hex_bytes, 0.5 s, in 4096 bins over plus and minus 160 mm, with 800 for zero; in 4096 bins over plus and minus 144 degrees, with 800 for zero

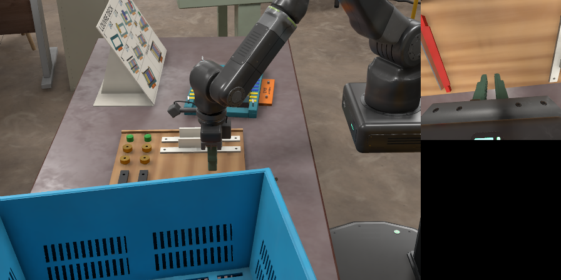R -14 855 1277, 0 100 1, 3 -1 100, 14. Base. Camera 951, -1 53 85, 100 2 0

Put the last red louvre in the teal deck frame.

8762848377FF8007F3DF0800800800
